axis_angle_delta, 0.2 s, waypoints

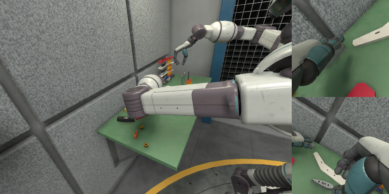R 712 -298 1124, 0 -1 -100, 99 17 0, 25, tips 21 35 154, 33 81 155, 9 81 155. L 847 -59 833, 0 0 -100, -100 9 0, 36, tips 76 -127 92, 38 -177 119, 6 -190 126. Base. Camera 136 640 1422, 65 -59 -49, -70 -71 -8

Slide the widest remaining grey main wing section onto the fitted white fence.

right position: 0.0 0.0 0.0; gripper: 2.5; thumb: 0.0 0.0 0.0; index: 0.0 0.1 0.0
left position: -0.1 0.0 -0.4; gripper: 3.5; thumb: -0.1 -0.1 0.0; index: 0.0 0.0 0.1; middle: 0.0 0.0 0.0
base: 0.0 0.0 0.0
